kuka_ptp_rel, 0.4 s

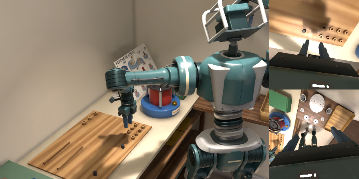R joints 136 27 -123 61 -51 102 -154, 524 -243 517, 0 0 -100, 0 -100 0, 110. L joints 60 114 -96 130 76 -57 73, 194 460 133, 0 1 -100, 81 -59 -1, 34. Torso joints 481. Base. Camera -1281 575 1101, 88 -9 -46, -12 -99 -3

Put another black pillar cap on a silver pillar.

R: PTP_REL {A1 0.07, A2 0.11, A3 0.00, A4 0.14, A5 -0.01, A6 -0.02, A7 0.02}
L: PTP_REL {A1 -3.84, A2 -2.45, A3 -10.83, A4 -8.24, A5 -4.57, A6 14.11, A7 -3.12}
